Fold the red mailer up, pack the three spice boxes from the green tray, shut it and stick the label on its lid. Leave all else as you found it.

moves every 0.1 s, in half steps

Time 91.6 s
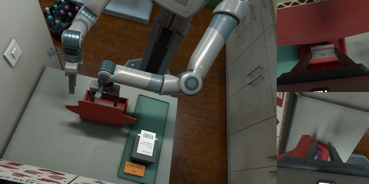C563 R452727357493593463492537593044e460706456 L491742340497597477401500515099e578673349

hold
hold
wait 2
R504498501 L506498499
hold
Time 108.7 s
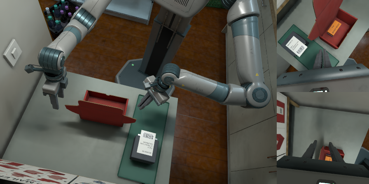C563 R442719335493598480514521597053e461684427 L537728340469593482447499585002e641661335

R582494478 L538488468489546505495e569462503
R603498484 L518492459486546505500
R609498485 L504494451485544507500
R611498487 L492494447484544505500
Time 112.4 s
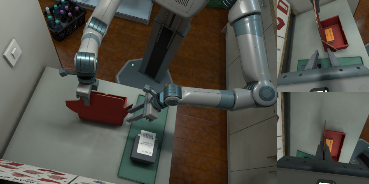C563 R473718336497598482513518597003e475692424 L522728327444583491515520597040e643658334

L438500527505508534500
L437498516504506528489
L444494502503504520500
L458496499502502511485
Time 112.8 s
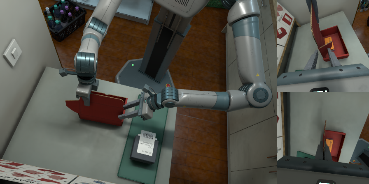C563 R473718336497598482514518597003e475692424 L512729331431572496515520597043e642664336

L475496497
L488494496499500504472
hold
L496498502
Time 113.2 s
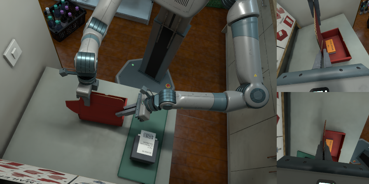C563 R473719336497598481514519597003e475692424 L508728330428569497515520597007e640664336

hold
hold
hold
hold
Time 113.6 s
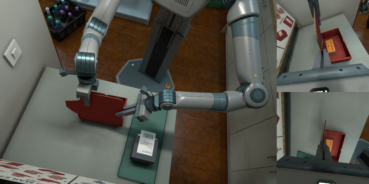C563 R473719336497598481514519597003e475692424 L508728330428569498516519597006e640664336

R495498504500502500533
R460500508498502503500
R416500513496502509500
R383502519495502514500 L500498503
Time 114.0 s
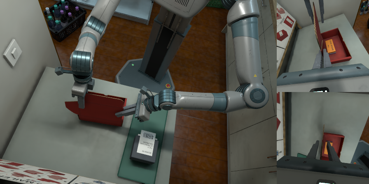C563 R466719337494598480514520597036e472692425 L508728330428569497515520597006e640664336

R369502521495502514500
R367502520495502514500
R375500516495502514500e440480531
R408508495495502511500
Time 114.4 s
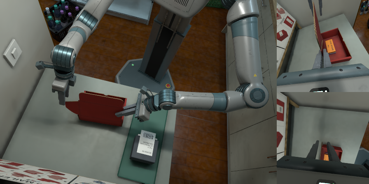C563 R444720339486597478514524596036e462690431 L508728330428569497515520597006e640664336

R450516474496500505474
R500522463499498494500
R536522464502496484472
R564520477503494475500
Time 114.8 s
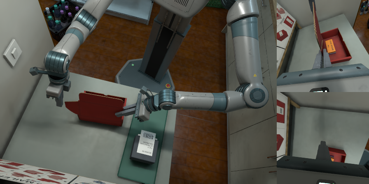C563 R442723334489597477513524596000e462687429 L508728330428569497515520597006e640664336

R576520494504494471500
R567516517503494472500
R554512532499494477525
R546510538498494476500
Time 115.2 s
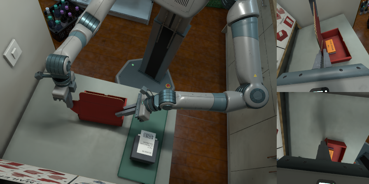C563 R453726335504598479513520597000e465690428 L508728330428569497515520597006e640664336

R549508538497494473540
R558506525497494473540
R562504513497494473540
R551502505499496482540
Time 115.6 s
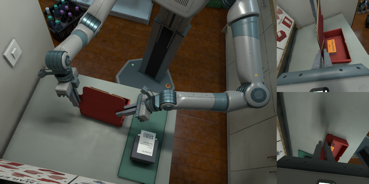C563 R461726339519595476514521597029e467694431 L509729330428570499518520596011e640663336

R535504503499496487540
hold
R515510503502500494500
hold
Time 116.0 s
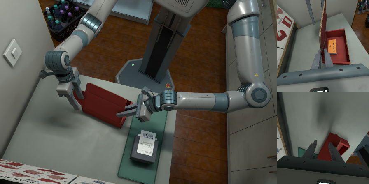C563 R463726339522595477512521597053e468695431 L509729330428570499518520596013e641663336

hold
R513508502
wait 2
R517508510486500502500 L490498507487492508500
R519508519475500507500 L494502515473494513500
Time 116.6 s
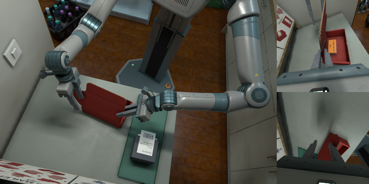C563 R463726339522595476512522597053e468695431 L509729330428569498518521596013e641664336

R523508526465502511500 L496504522465494517500
R520510530461502513500 L497506525462494519500
R522512528459502512500 L495506524460496521500
R520514527459500512500e520570601 L495506524461496523500
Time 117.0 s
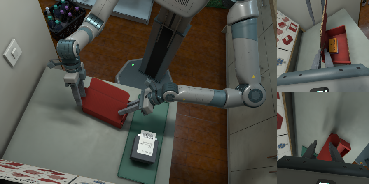C563 R465726343515590459510540591053e470707446 L511730333424563485515539591014e646675342

R518516526459500512500 L494508523461498523500
R517518527461500513500 L495508521462496525500
R516518529461500513500 L498510520462496525500
R515518531462500515500 L498510520464498523500
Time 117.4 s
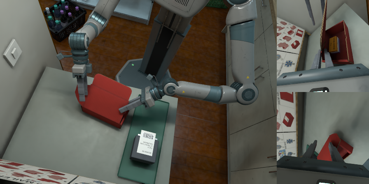C563 R467727347507578437505563578052e474717462 L512733337418549470510563577014e651689353

R505518544473500510500 L497504515474498518500
R495518561
R484518573
R479516576500502497500
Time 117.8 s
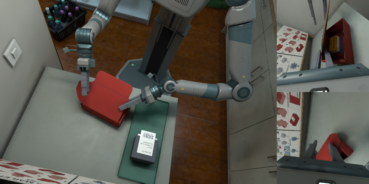C563 R468728355504569428503572569051e477723477 L511735340415541467507571570016e652696359

R474502560505506494500
R473482537508512486485 L509494487499492504500
R481458509511516478500 L510494490
R491442489512520474474
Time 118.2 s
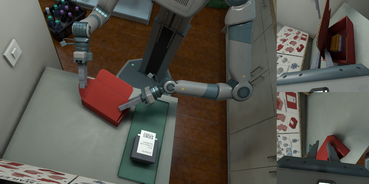C563 R464727362506570429512571570035e476723481 L511734339415540467506572569015e653696360

R515440479513518475500
R541448481515516479489
R573460484518512489500
R597468489521510495500
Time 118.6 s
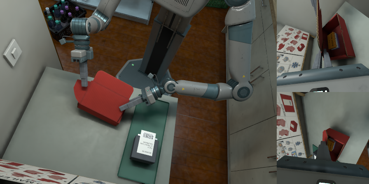C563 R469718358508574434528562573000e477721468 L511734339415539465505572569008e653697361

R612474492522508501500
R618478494522508501500e549488419
R620478495522506501500
R620480495523506502500
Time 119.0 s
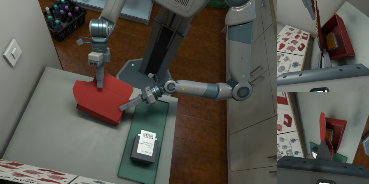C563 R488714356505582443531553579000e485719455 L512734339415539465505572569007e653698361

R620478495523506502500e545472414
R614478493520506502500e485452422
R578484498514504501500e457454447
Re458468472
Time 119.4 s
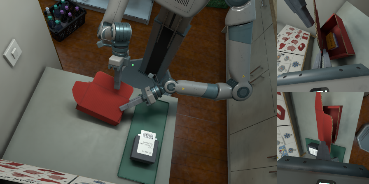C563 R507711355501588453533544583000e487713442 L512734338415539464504572569006e653698361

hold
hold
hold
R500498503500500500500
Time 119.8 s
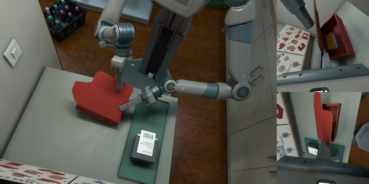C563 R508711355502589454534542584000e484711441 L511734339415539464504572569006e653698361

hold
hold
R476486505e473488500 L492502504501500496500
R453476508e449478502 L488502506499500492500
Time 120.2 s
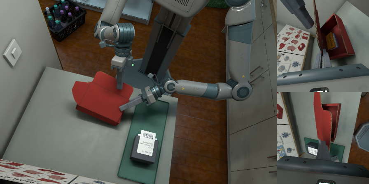C563 R508710355502589455534542584000e484711441 L511734339415539464504572569006e653698361

R430468508e423466504 L484502508497500488500
R423470508e404454510 L483504507498500486500
R414476507503498502500e388442515 L483504507498500486500
R405484505505498506510e378430522 L484504508498500486500e466482475
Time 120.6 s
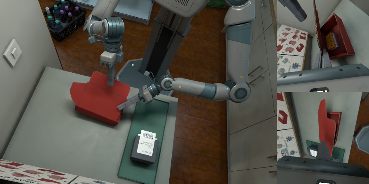C563 R496706356501589455533542584000e469704442 L509734339419545463510573567006e648696357

R399490503507498507508e377422527 L484504508497500488500
R394492503507500507504e380416532 L487504508497500488500
R393494501508500506500e388414532 L488504506498500489500
R392494503508500506505e408422532 L491504506499500492500
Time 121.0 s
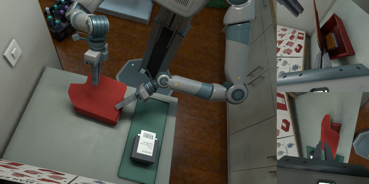C563 R478705356498591459531540586012e449691447 L506734340423550462515574566006e642693354

R392494503508498506500e430440528 L491504506500500493500
R394492502507498507506e451454524 L494504505499500494500
R396494501507498507500 L494502505500500493500
R394492500507500507511 L494502505499500494500
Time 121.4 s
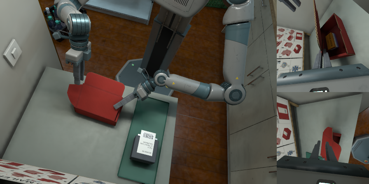C563 R460704356494593463529537588023e439682451 L505734340425553461519574565006e639693353

R394494500507500507500
R400494502507500507500 L498502503
R429494503
R463496503502500504500
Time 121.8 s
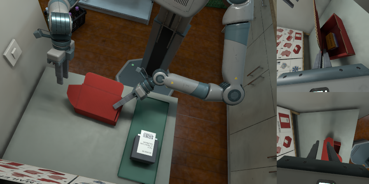C563 R444703356491594467527534590034e435677453 L504735341426555461520574564006e638692352

hold
hold
hold
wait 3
R503498500
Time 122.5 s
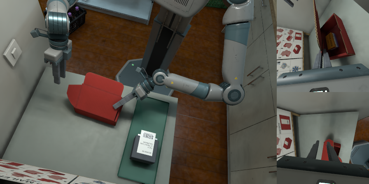C563 R442703356490594467527534590034e434677454 L504735341426555461520574564006e638692352

hold
R503498500
hold
hold
R505508511501484506500 L498496496515500496500
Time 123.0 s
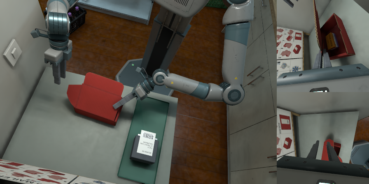C563 R443703356490594467527534590034e434677453 L504735341426555461520574564006e638692352

R509516519500470510495 L497490490527500493500
R511526525501458513500 L495486486538500488500
R514528528501456513495 L495486484541500488500
R514528528501454513500 L496486482541500488500
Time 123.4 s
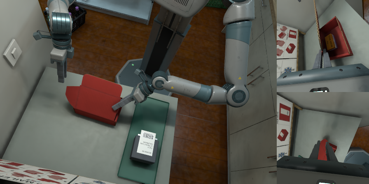C563 R444707360491593465503535594025e433677458 L503732338430566473525558578006e635684346

R516526526499454512495 L496486482540500489500
R514526528501454513500e485496538 L498490486527500493500
R514528528501454513496 L500494493515498496500
R514526528501456513500
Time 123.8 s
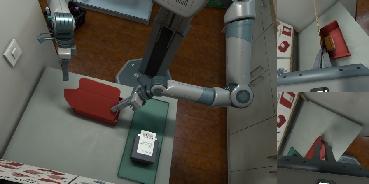C563 R446712364494593463476534591016e430677465 L503731336432572484527545585006e633676340

R517526527501454513495
R516526529501454513500
R517528527501454513497
R516528526501456513500
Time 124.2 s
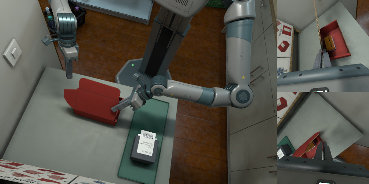C563 R449717368497593463450531581006e428677472 L503731336432572483526545586006e633676341

R518530523501456513494
R520532517501454513500
R522536511502454511500
R525540503502454511500
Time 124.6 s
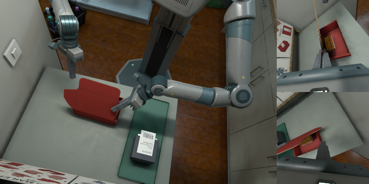C563 R452723371500593463429526565000e427678475 L503731336432572483526545585006e633676341

R528544498501456513500
R531546495499456512500
R530548492499454512500
R531546491501454513500
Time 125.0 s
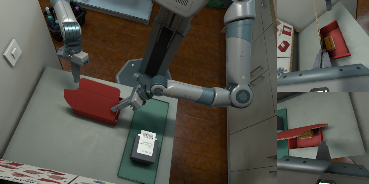C563 R456731370504593463413521544000e428679475 L503731336432572483526545585006e633676341

R531548491499454514500
R531546491499456514500
R527548493499458512500
R522542494500466510500
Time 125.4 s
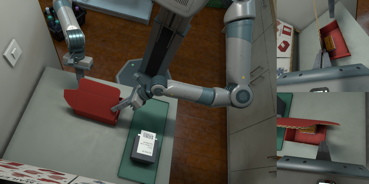C563 R461739368506593464403514520000e430681473 L503731336432572483526545585006e633676341

R515538496501478506500
R508534499
R504530501499496502500 L502498501504500498500
R503520502 L500496493516500495500
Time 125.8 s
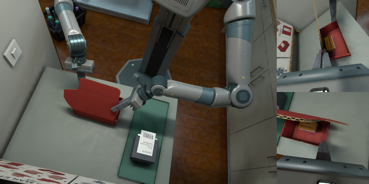C563 R462745367506593465402512513000e432683472 L503731336433572484527544586006e633676341

L498494486531500491500
L495492479541500488500
L493492475545500486500
L494494474545498486500
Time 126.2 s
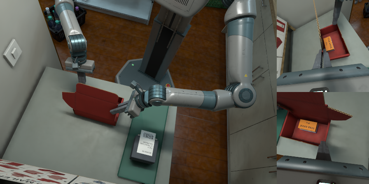C563 R462745367506593464402511513000e432683472 L502729332437578502529522593006e629668337

L494496474546498484500e450468484
Re497496493 L494500474546498484500
L494500478543500485500
L497502490521500491500
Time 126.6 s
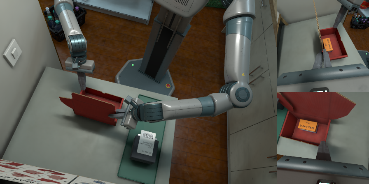C563 R462745367506593464402511513000e431683472 L500728327442579522530495595006e622664335

L501506506497500498500
L506506519478500504500
L507506525469500505500
L507508525468500507500
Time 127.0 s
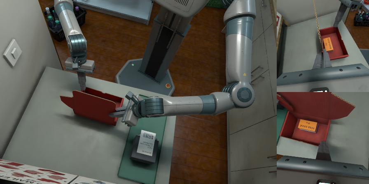C563 R462745367506593464402511513000e431683472 L501728329440579512529508595006e624664334

L507506525470502508500
hold
L503504512490502503500
hold
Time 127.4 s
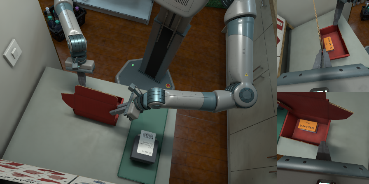C563 R462745367506593464402512513000e431683472 L501729332438578503529519594006e628665335

hold
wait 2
Re510514497
R502506501e523532499
Re533548502
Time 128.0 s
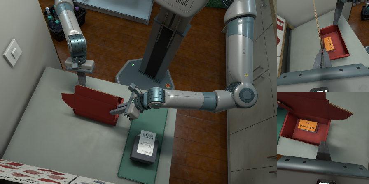C563 R462745367506593464402512513000e432684472 L501729332438578503529520594006e628665335

Re542558503
Re548562502
Re552562500
Re544550497
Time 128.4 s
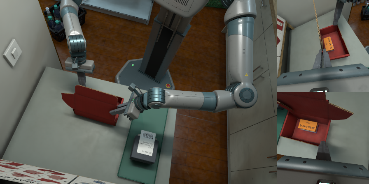C563 R462745367506593464402512513000e439693473 L501729332438578503529520594006e628665335

hold
hold
hold
hold
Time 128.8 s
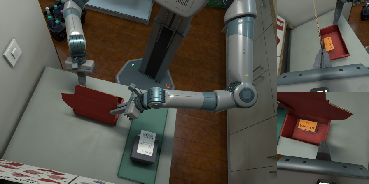C563 R462745367506593464402512513000e442697474 L501729332438578503529520594006e628665335

R497486498
R490464493
R487434488
R485412487
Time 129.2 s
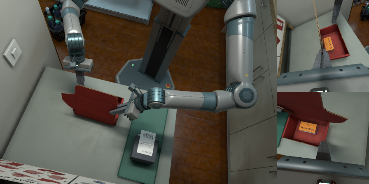C563 R461739366506593465402512513000e440695472 L501729332438578503529519594006e628665335

R485392484
R485384484
R485392477502494504500
R487412471503486510511
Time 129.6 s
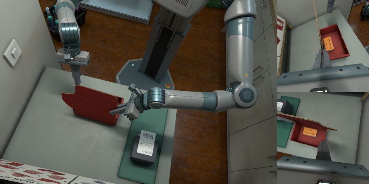C563 R458721363506593465401511512000e437688466 L501729332438578503529520594006e628665335

R488442462505476516500
R492470457506470522524
R491486454506464526500
R491492451506462526540
